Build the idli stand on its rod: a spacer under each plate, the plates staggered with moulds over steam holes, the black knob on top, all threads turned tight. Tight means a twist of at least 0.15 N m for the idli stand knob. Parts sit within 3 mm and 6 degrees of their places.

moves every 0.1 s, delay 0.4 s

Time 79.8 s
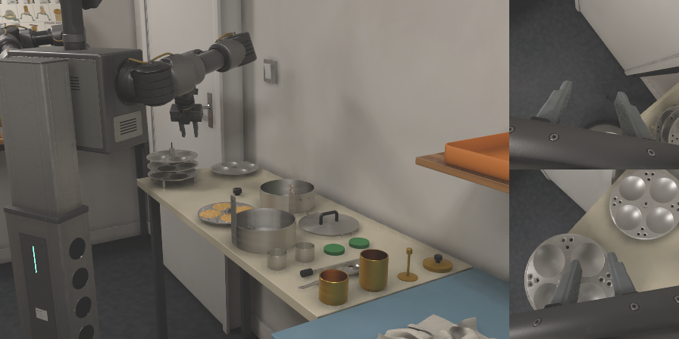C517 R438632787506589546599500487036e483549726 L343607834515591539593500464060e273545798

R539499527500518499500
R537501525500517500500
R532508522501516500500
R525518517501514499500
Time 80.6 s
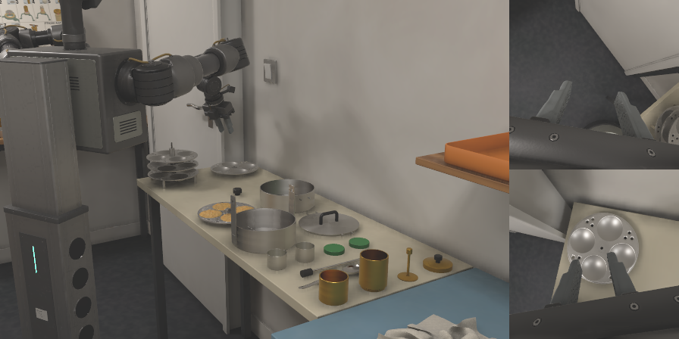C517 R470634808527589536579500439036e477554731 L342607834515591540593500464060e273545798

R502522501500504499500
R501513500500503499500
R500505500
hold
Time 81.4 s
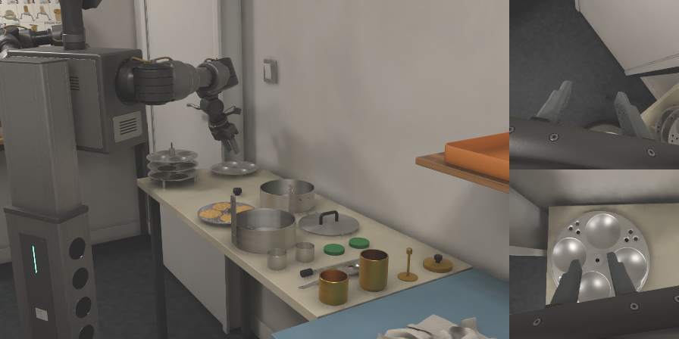C517 R475654811534589530567500426036e468570736 L342607834515591539593500464060e273545798

R501509501
R503517502
R504523503500499500500
R503523503
R503518502
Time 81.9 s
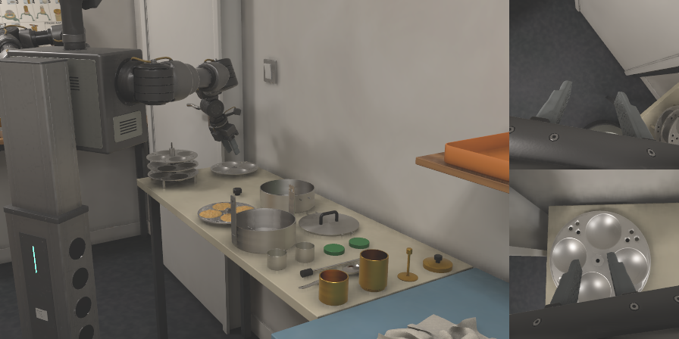C517 R475656812534589530567500426036e468571737 L342607834515591539593500464060e273545798

R501514501
R500510500
R500508500
R501505500
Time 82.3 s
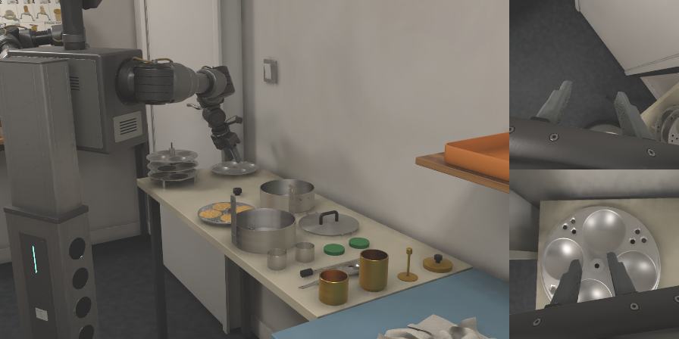C517 R476665813534589530568499426036e465577737 L342607834515591539593500464060e273545798

R501503500
R501502500500500500464
hold
hold
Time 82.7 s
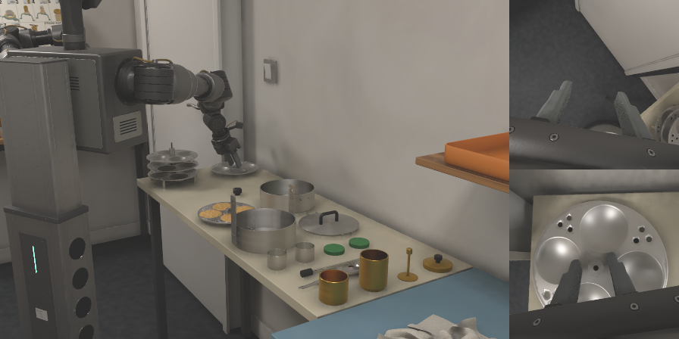C517 R476669813534589531568500426036e463581737 L342607834515591539593500464060e273545798

hold
hold
hold
hold
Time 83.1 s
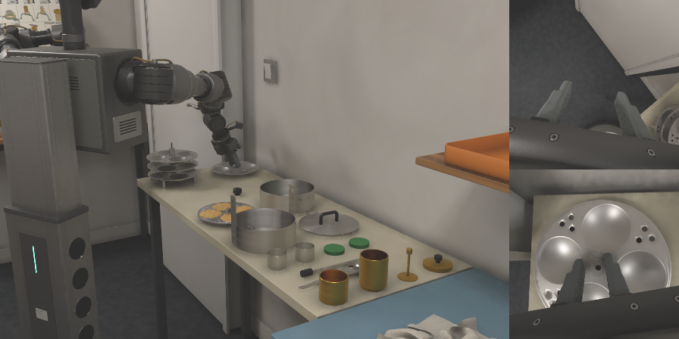C517 R477669813534589531568500426021e463581737 L342607834515591540593500464060e273545798

hold
R500496500500499501500
R500487500e508485498
R500472500500498500500
R498459499500496500500
R496451498500494500500
R492448496500492500500
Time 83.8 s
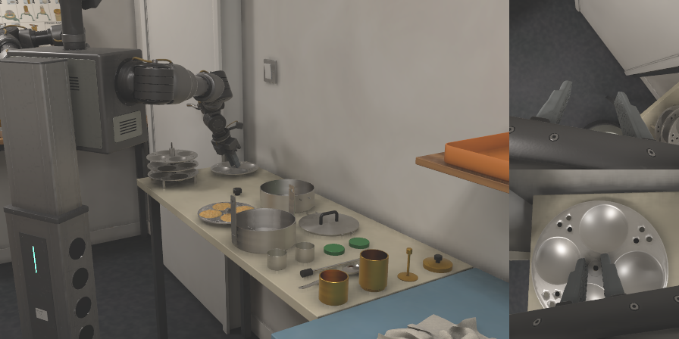C517 R476669813533589531568500427019e463581737 L342607834515591539593500464060e273545798

R486449492500490500500
R479452489500487500500
R470459484499484500500
R464468480499482500500
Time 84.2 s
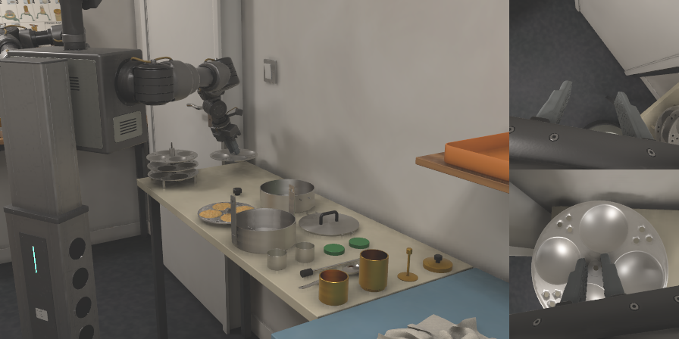C517 R476653813532589533572500431019e470568736 L342607834515591539593500464060e273545798

R459478478500481500500
R457487477500481501500e506484493
R456493476499482501500
R455497475499481500500
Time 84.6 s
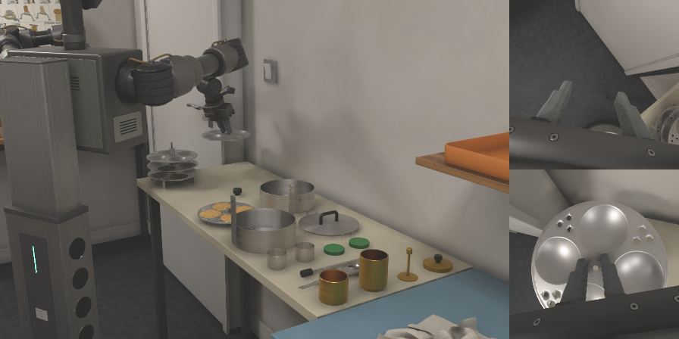C517 R467633808525589539584500445019e477553731 L342607834515591539593500464060e273545798

R454500474500481500500
R454500475500481500500
R456500475499482500500
R459501477499484500500
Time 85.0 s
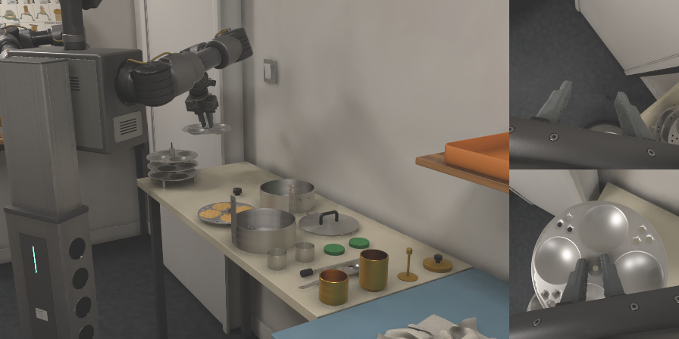C517 R449626799514589544595500470019e480545727 L342607834515591539593500464060e273545798

R467506482500487501500
R477510487500490501500
R488512493
R496510497500498500500
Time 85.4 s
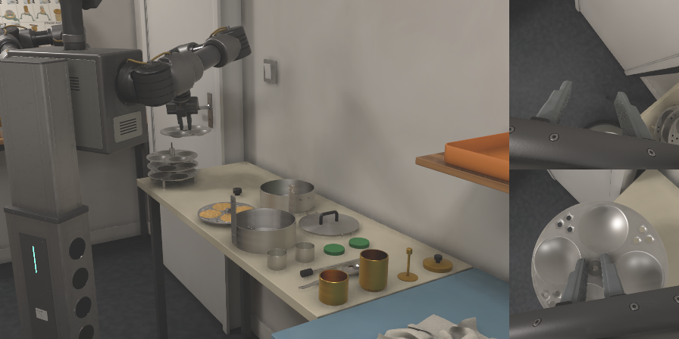C517 R429626788502589546600499498019e478544728 L342607834515591539593500464060e273545798

R499506499
hold
hold
hold
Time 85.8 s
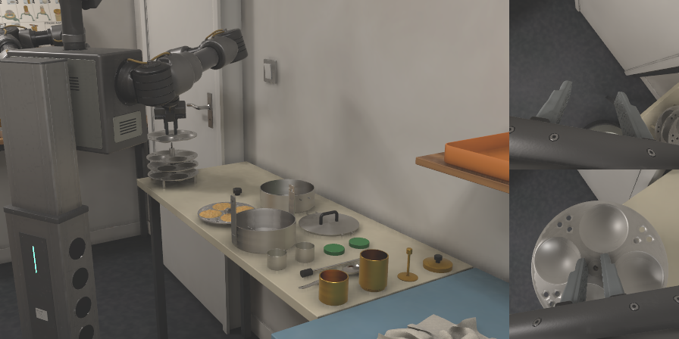C517 R419629783494589545599500513019e476547730 L342607834515591539593500464060e273545798

R501500500
R501502500
R501504500500501500500
R500505500
R500505500
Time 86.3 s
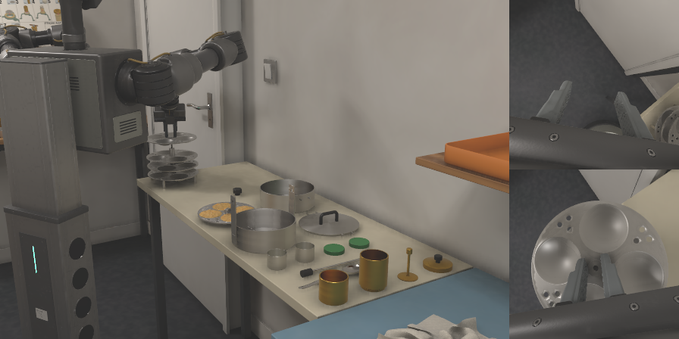C517 R418631783494589545599500513019e476548731 L342607834515591539593500464060e273545798

R500505499
R500505499
R500505499
R500505500e498500501
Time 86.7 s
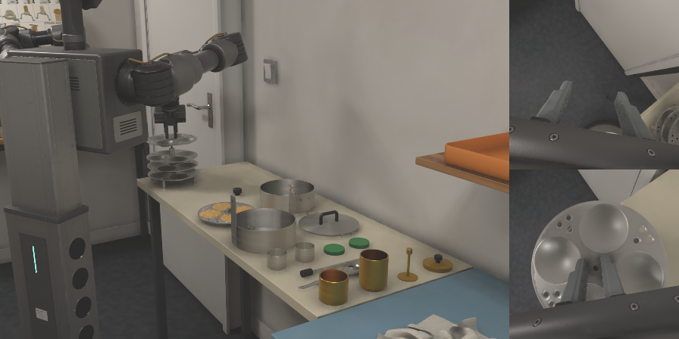C517 R419632783494589545599500512019e476550731 L342607834515591539593500464060e273545798

R500505500
R500505500
R500505499
R500505499
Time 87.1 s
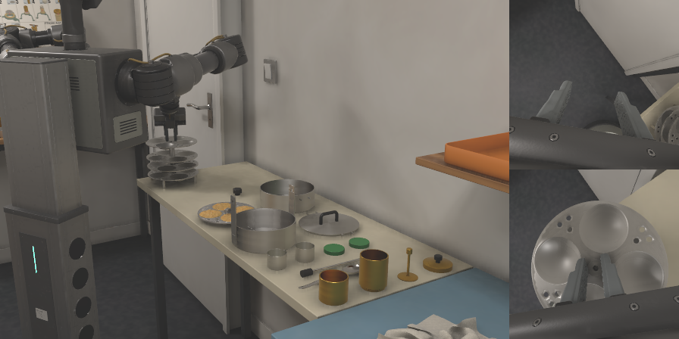C517 R419635783494589545599500512019e476552731 L342607834515591539593500464060e273545798

R500505499
R500505500
hold
hold
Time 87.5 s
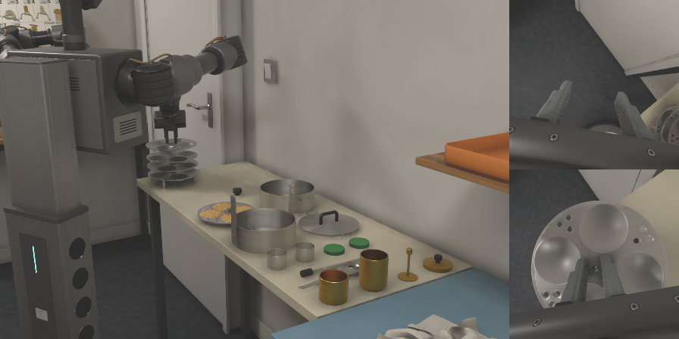C517 R418637783494589545599500512019e476552732 L342607834515591539593500464060e273545798

hold
R500500500
R500501500500500500516
hold
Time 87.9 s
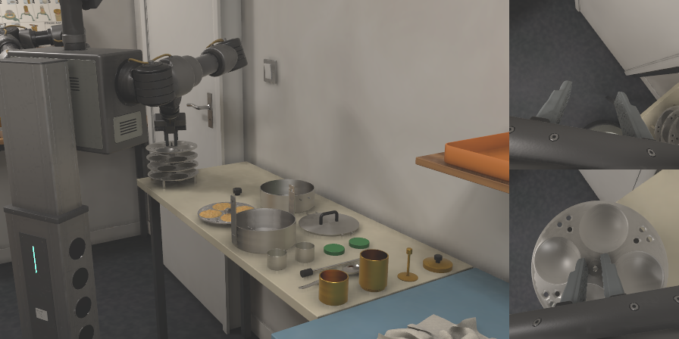C517 R418639783494589545599500512019e476554732 L342607834515591539593500464060e273545798

hold
hold
hold
hold
R501495497500500500517
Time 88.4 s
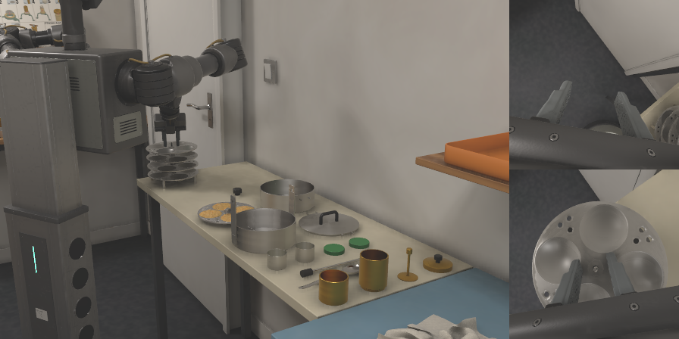C517 R418639783494589545599500512035e476554732 L342607834515591539593500464060e273545798

R503489492500501500500
R508483484500502500500
R515479476499504500500
R524484469499506500500
R533492464499508500500
R538498462498508500500
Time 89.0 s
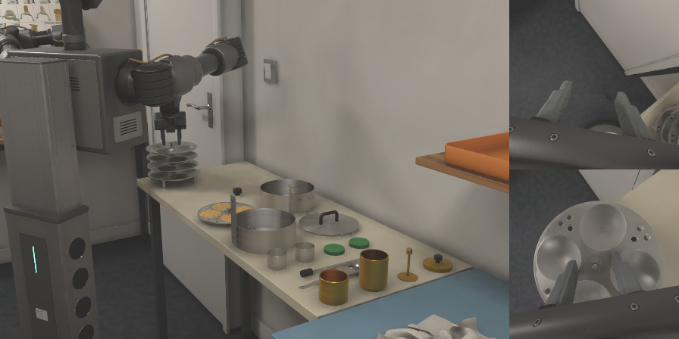C517 R419637781495589545599500512052e476552731 L342607834515591539593500464060e273545798

R539500462498508500500e529492474
R538501462499509500500e528492473
R538501462499509500500e527494471
R537501462498509500500e527496469
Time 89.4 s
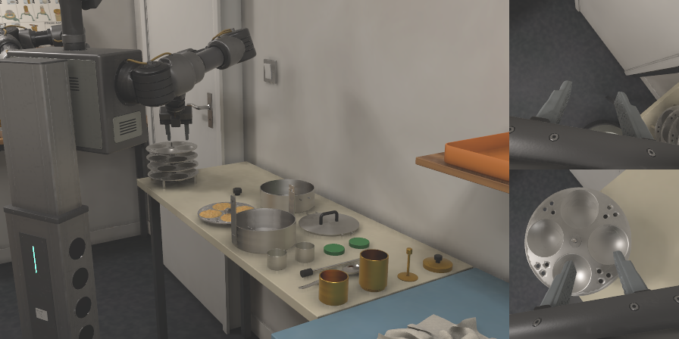C517 R428631769498589545600500503052e484546724 L342607834515591539593500464060e273545798

R537500464498508500500e522487467
R527501473499506500500e515488475
R518502483499504500500e506487484
R512504488498503500500e496473491
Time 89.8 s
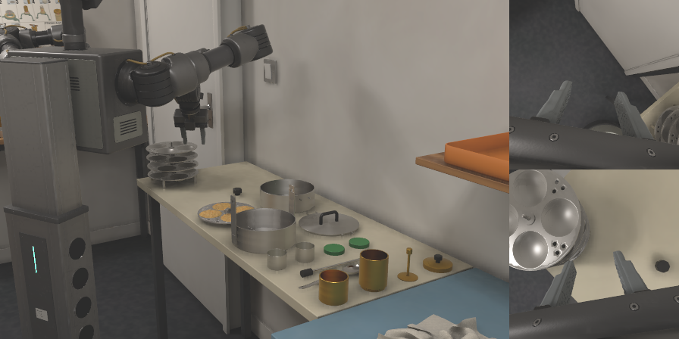C517 R445631752503590544600501491052e497543712 L342607834515591539593500464060e273545798

R512504489499503500500e480451497
R514502488499503500500e472447499
R519505486499505500500e485469495
R528516482499508500500e517510483
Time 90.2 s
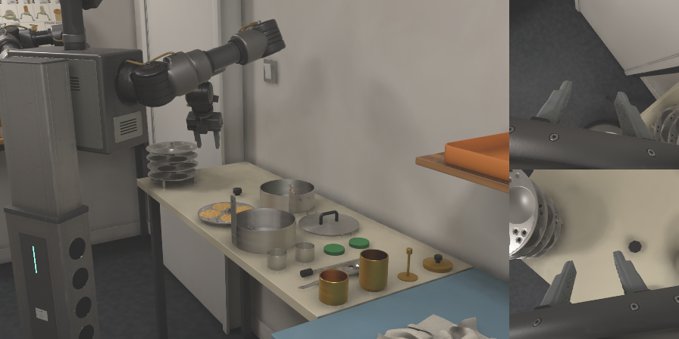C517 R457631740507591542598501481052e504538701 L343607834515591540593500464060e273545798

R534528483499509500500e540544474
R531538491499508500500e542562476
R523539500499507500500e532562481
R513533505499505500500e519551488
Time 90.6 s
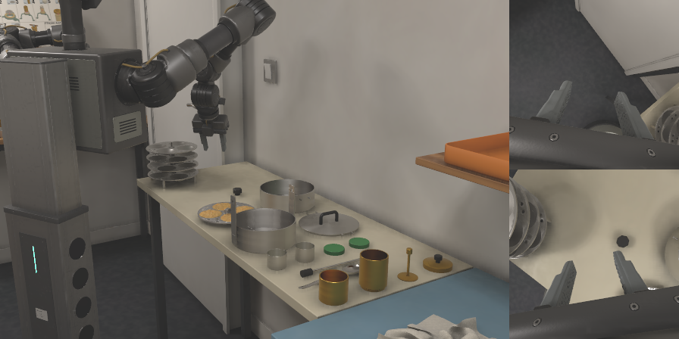C517 R463633734510591540597500476052e496521699 L342607834515591539593500464060e273545798

R506525507500503500500e511540493
R503516506500502499500e506528496
R502509503
R501504501
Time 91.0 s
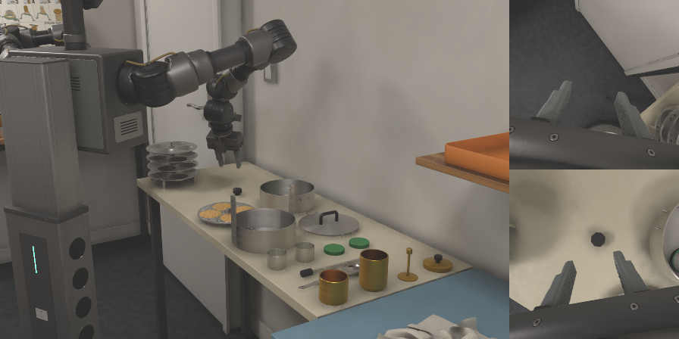C517 R475648730514592537593500464052e512543689 L343607834515591540593500464060e273545798

hold
hold
hold
hold
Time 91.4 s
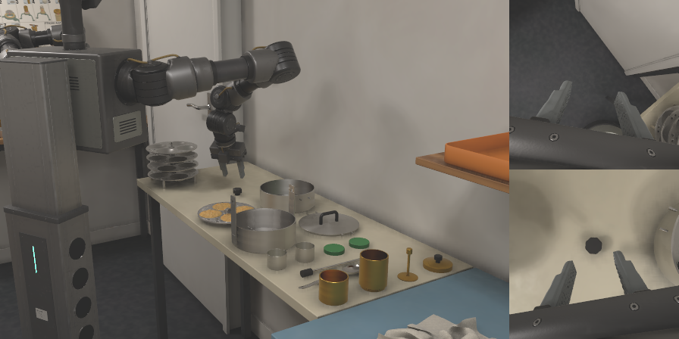C517 R477656732516592536592500461052e515556687 L342607834515591539593500464060e273545798

R501502501500502500500
R501505502500504500500e499509503
R500509504500507500500e499516505
R501512505500510500500e497519509 Le500501500
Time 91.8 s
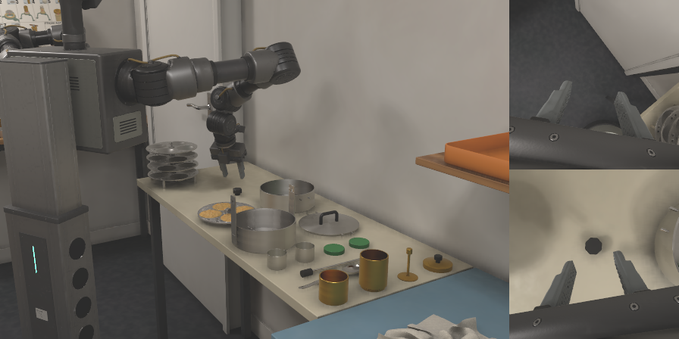C517 R477656733516592536592500461052e515556688 L342607834515591539593500464060e273545798

R501514506500511500500e494519514
R501515506500511500500
R502513507501510500500
R502515506500509500500
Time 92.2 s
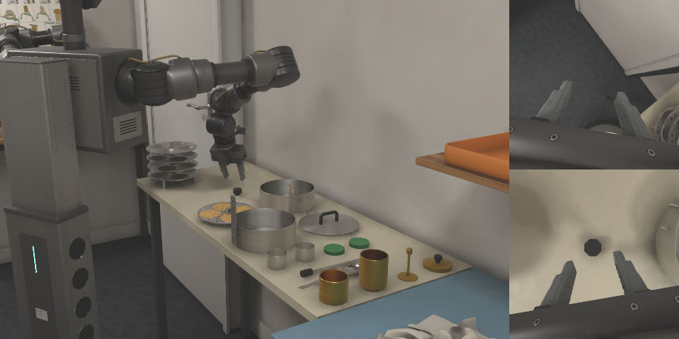C517 R478658734518592535590500456052e514560689 L342607834515591539593500464060e273545798

R503516505500506500500
R504516505
R504514504
R503509503
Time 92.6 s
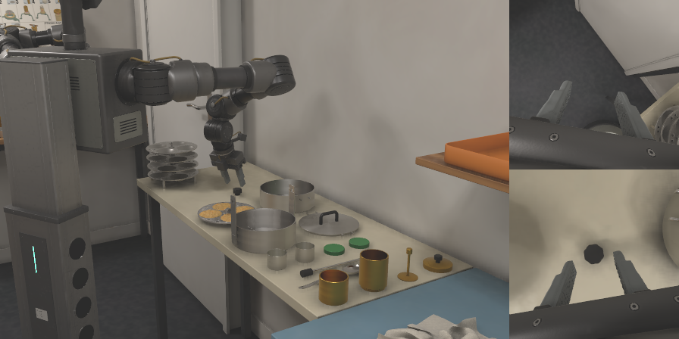C517 R478664736523592533581500442052e511566695 L342607834515591539593500464060e273546798

R501504502
hold
hold
R500500500500500500460
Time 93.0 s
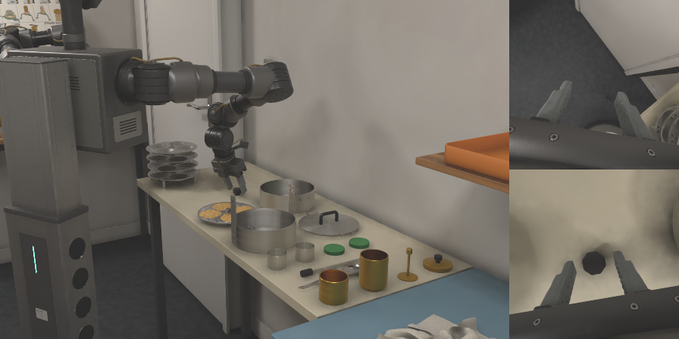C517 R480671739525592531578500438052e510572696 L342607834515591539593500464060e273546798

R500500499500500500460
R500500499500500500460
R500500500500500500463
hold
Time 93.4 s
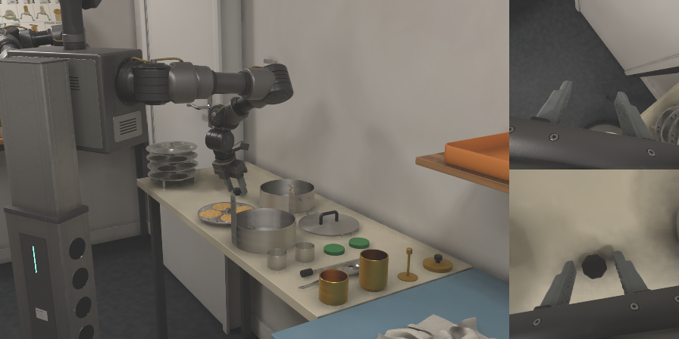C517 R480672739525592531578500438052e510573696 L342607834515591539593500464060e273546798

hold
hold
hold
R500493499
R499484498500499500500
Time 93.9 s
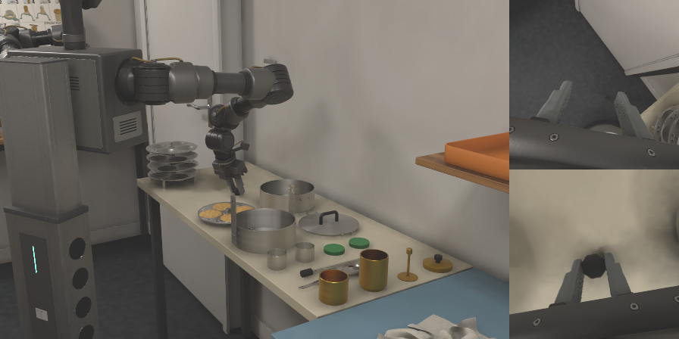C517 R480672739525592531578500438029e510573696 L342607834515591539593500464060e273546798

R497471497500498500500
R495459496500496500500
R492450497500495500500e498456501
R488447500499494500500
R481448506499491500500
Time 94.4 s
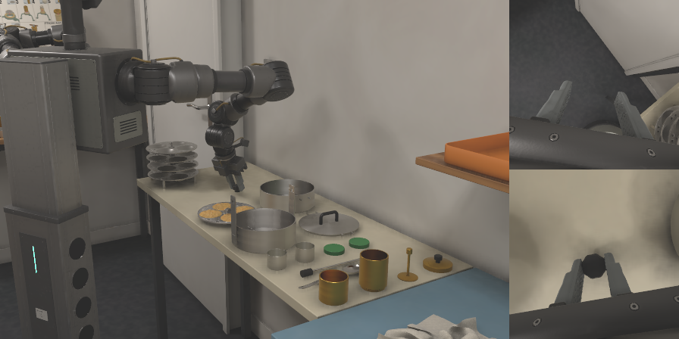C517 R480667738524592531579500439029e511570696 L343607834515591539593500464060e273546798

R475452512500488500500
R468459519500486500500
R462468525500484500500
R458478530500483500500e474481526
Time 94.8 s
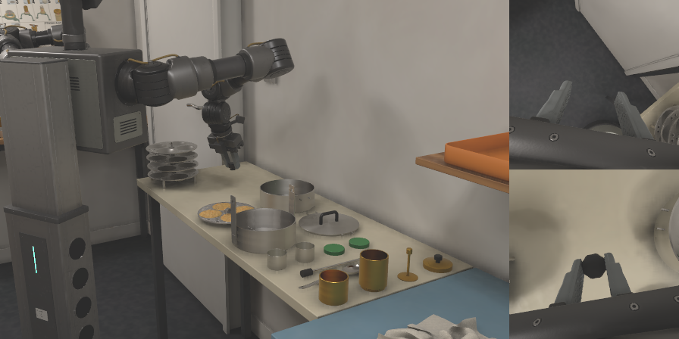C517 R476646738521592534584500445029e510553696 L342607834515591539593500464060e273546798

R456486534500483500500
R454493535500483500500
R454497536500483500500
R455500535500483500500
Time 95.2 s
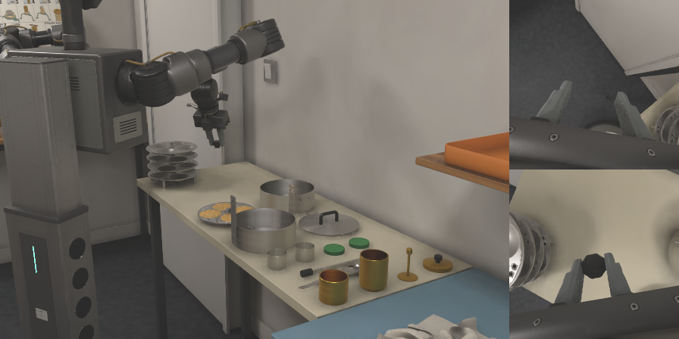C517 R461630747514592538594500465029e503539702 L342607834515591540593500464060e273546798

R455500535501483501500e473505525
R456500535501483501500
R459500532501484500500
R467505526501487500500
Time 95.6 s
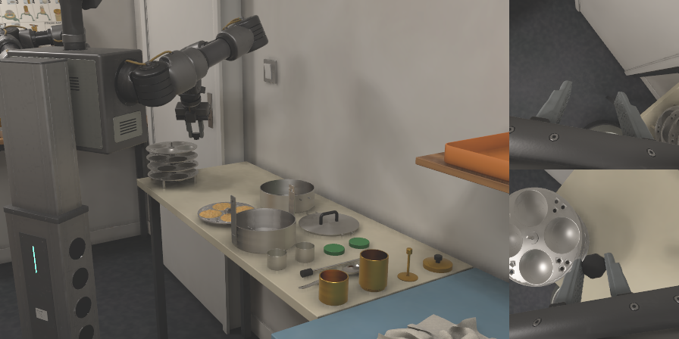C517 R442627763504592539599499490029e491537715 L342607834515591539593500464060e273546798

R476509519500491500500
R487511510500495501500
R496510503
R500507500
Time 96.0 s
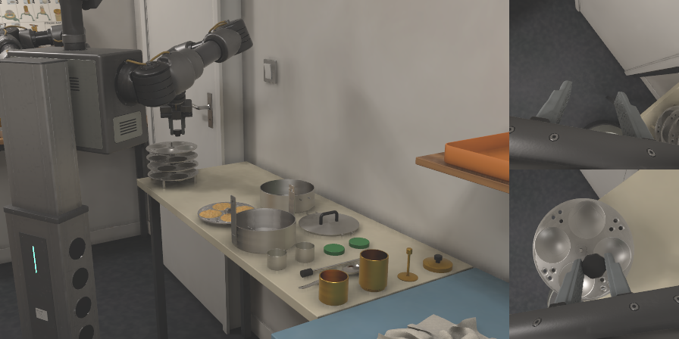C517 R423627777495592539599500514029e480540726 L342607834515591539593500464060e273546798

hold
hold
hold
hold
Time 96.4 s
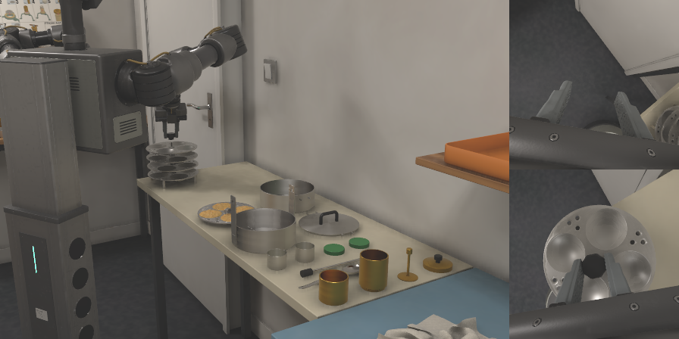C517 R418632782491592539598500521029e475544730 L342607834515591539593500464060e273546798

R501501499
R501503499
R500504500
R500504500
R500505500
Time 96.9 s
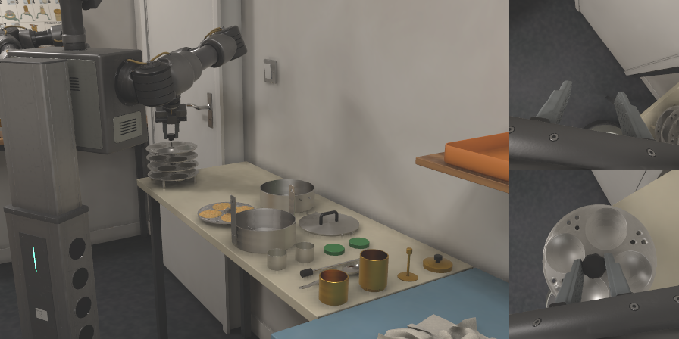C517 R418632782491592539598500520029e475545730 L342607834515591539593500464060e273546798

R500505499
R500505499
R500505500
R500504500
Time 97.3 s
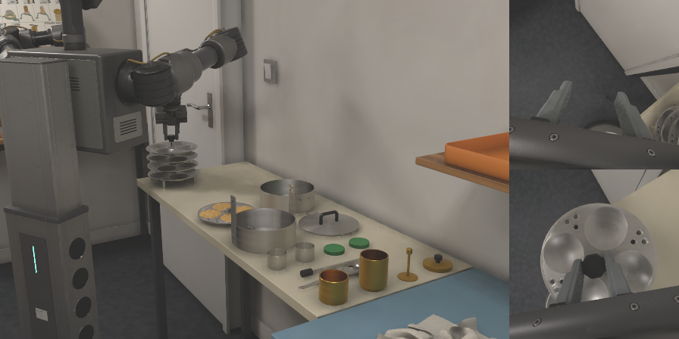C517 R419634781491592539598500520029e475546730 L342607834515591539593500464060e273546798

R500504500
R500505500
hold
R500502499
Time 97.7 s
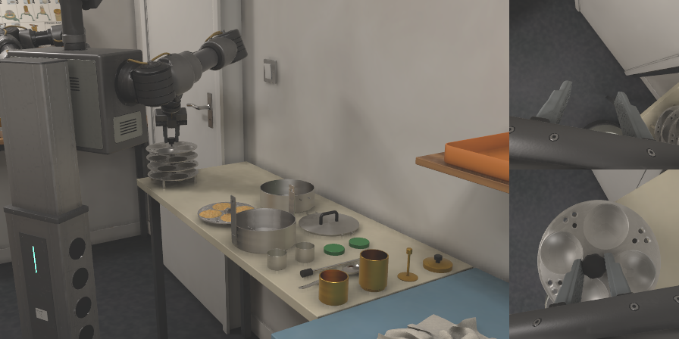C517 R419636781491592539598501520029e476548731 L342607834515591539593500464060e273546798

hold
hold
R500500500
hold
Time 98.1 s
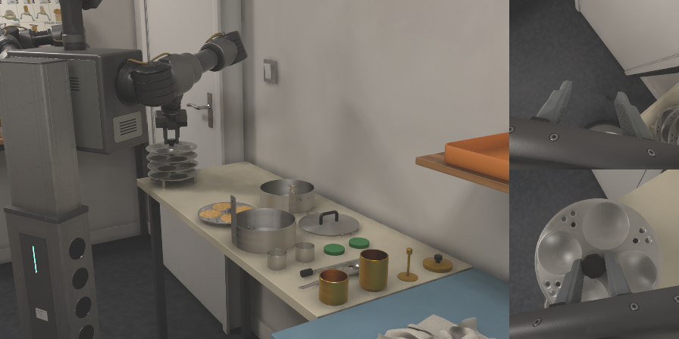C517 R419637781492592539598500520029e475549731 L342607834515591539593500464060e273546798

hold
hold
R500500500500500500515
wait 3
R500500500499500500500
R500501499497500499500
R500502499494500498500
